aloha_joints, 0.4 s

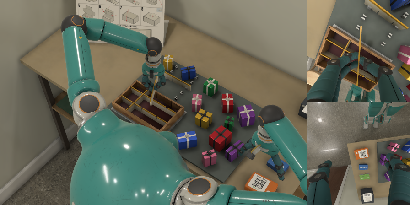R joints 91 88 -60 133 113 -93 -22, 301 -251 279, -1 0 -100, 0 100 0, 126, tips 0 -75 146, 12 74 147, -12 74 147. L joints 101 82 -109 113 -85 64 -10, 403 340 114, 0 5 -100, 55 -83 -5, 0, tips 0 8 145, 12 -6 146, -12 -6 146. Torso joints 487. Base. Camera -485 -653 1620, 42 48 -77, 70 -72 -6
[1.755, 1.427, -1.910, 1.964, -1.478, 1.123, -0.171, 0.00, 0.000, 0.008, 0.145, 0.012, -0.006, 0.146, -0.012, -0.006, 0.146, 1.583, 1.543, -1.049, 2.326, 1.972, -1.624, -0.390, 1.00, 0.000, -0.075, 0.146, 0.012, 0.074, 0.147, -0.012, 0.074, 0.147, 0.487, 0.000, 0.000, 0.000]

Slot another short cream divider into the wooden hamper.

[1.755, 1.509, -1.949, 2.155, -1.590, 1.112, -0.520, 0.00, 0.000, -0.013, 0.134, 0.012, 0.010, 0.138, -0.012, 0.009, 0.138, 1.585, 1.544, -1.047, 2.326, 1.973, -1.625, -0.390, 1.00, 0.000, -0.075, 0.146, 0.012, 0.074, 0.147, -0.012, 0.074, 0.147, 0.486, 0.000, 0.000, 0.000]
